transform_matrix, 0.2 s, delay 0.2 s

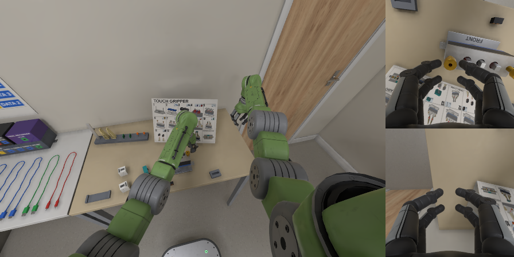R 663 -422 200, 1 -1 -100, -1 100 -1, 22, tips 18 -19 146, 18 19 147, -18 19 146, -18 -19 146. L 572 -81 135, 9 2 -100, -18 98 0, 32, tips 19 24 146, 18 -23 146, -18 -24 146, -18 23 146. Base. Camera 113 -19 820, 66 -14 -74, -21 -98 0
right matrix: -1.000 -0.007 0.005 0.663 -0.007 1.000 -0.006 -0.422 -0.005 -0.006 -1.000 0.200; gripper: 0.022; thumb: 0.018 -0.019 0.146; index: 0.018 0.019 0.147; middle: -0.018 0.019 0.146; ring: -0.018 -0.019 0.146
left matrix: -0.981 -0.175 0.086 0.572 -0.174 0.985 0.015 -0.081 -0.087 0.000 -0.996 0.135; gripper: 0.032; thumb: 0.019 0.024 0.146; index: 0.018 -0.023 0.146; middle: -0.018 -0.024 0.146; ring: -0.018 0.023 0.146
base: 0.000 0.000 0.000

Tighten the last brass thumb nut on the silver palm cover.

right matrix: -1.000 -0.007 0.006 0.663 -0.007 1.000 -0.007 -0.422 -0.006 -0.007 -1.000 0.200
left matrix: -0.421 -0.906 0.035 0.562 -0.903 0.423 0.080 -0.068 -0.087 0.002 -0.996 0.135; thumb: 0.019 0.025 0.146
